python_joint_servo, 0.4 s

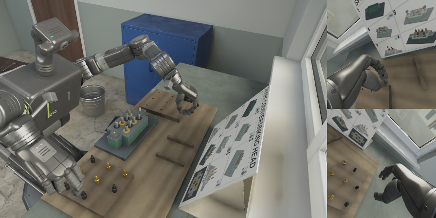R joints 141 63 -87 94 -91 91 -148, 552 -353 165, 0 0 -100, 100 -1 0, 47, tips 15 16 124, 24 78 126, 7 77 126, -10 40 66, -21 39 60. L joints 134 24 -100 74 78 -88 73, 680 152 92, 0 0 -100, -90 -43 0, 20, tips 15 -28 125, 24 -63 126, 7 -62 125, -10 -40 61, -21 -39 55. Torso joints 106. Base. Camera 875 -550 633, -31 74 -60, 91 42 5
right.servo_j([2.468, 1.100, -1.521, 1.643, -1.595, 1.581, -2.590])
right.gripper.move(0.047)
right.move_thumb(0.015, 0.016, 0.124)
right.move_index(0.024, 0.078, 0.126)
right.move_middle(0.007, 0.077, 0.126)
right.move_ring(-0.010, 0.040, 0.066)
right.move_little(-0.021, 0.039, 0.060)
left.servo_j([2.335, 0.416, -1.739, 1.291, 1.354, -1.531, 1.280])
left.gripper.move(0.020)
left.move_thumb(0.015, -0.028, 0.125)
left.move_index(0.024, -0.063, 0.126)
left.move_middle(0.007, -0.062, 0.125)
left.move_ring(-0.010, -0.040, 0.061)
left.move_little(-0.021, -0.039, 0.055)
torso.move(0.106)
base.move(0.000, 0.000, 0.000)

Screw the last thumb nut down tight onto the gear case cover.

right.servo_j([2.465, 1.099, -1.523, 1.643, -1.596, 1.579, -2.589])
right.move_middle(0.007, 0.077, 0.125)
left.servo_j([2.442, 0.422, -1.697, 1.518, 1.433, -1.731, 1.552])
left.gripper.move(0.006)
left.move_thumb(0.017, -0.038, 0.123)
left.move_index(0.023, -0.056, 0.125)
left.move_middle(0.007, -0.060, 0.124)
left.move_ring(-0.011, -0.042, 0.058)
left.move_little(-0.021, -0.041, 0.054)
